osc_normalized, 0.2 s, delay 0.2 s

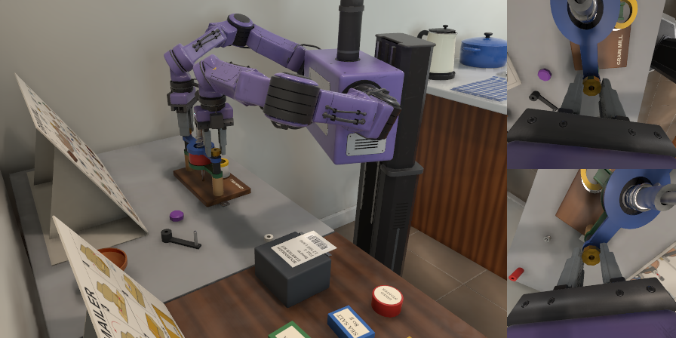R 509 -96 153, 0 1 -100, 34 94 0, 29. L 435 79 153, 1 -1 -100, -99 -14 -1, 29. Base. Camera 489 1142 613, -13 -89 -44, -99 16 -2

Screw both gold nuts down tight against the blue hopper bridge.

[0.001, -0.001, 0.004, -0.001, 0.001, 0.026, 0.09, 0.000, 0.000, 0.000, 0.001, 0.002, 0.011, 0.09, 0.000, 0.000, 0.000]
